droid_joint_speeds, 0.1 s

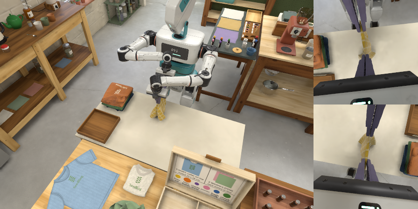R joints 96 12 -83 117 -96 98 98, 360 9 991, 26 1 -97, 10 -100 1, 9. L joints 94 9 -84 65 -75 103 -116, 474 21 991, -26 -4 -97, -9 100 -2, 2. Torso joints 355. Base. Camera 1292 377 2018, -59 -26 -76, -41 91 0

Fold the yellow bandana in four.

[0.05, 0.12, 0.05, 0.06, 0.03, 0.00, -0.53, 0.96, 0.01, 0.30, 0.09, 0.31, 0.05, -0.15, 0.51, 1.00, 0.000, 0.000, 0.000, 0.00]
